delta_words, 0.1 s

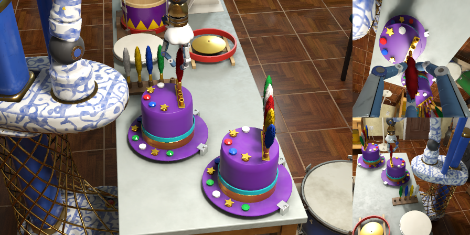R -10 944 1421, 0 100 0, 100 0 0, 21, tips 0 -18 146, 16 9 146, -17 9 146. Base. Camera 1260, -1 64 77, 100 2 0

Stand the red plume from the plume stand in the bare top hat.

R down 1 open 2t500499500i501501500m499501500 B500500500
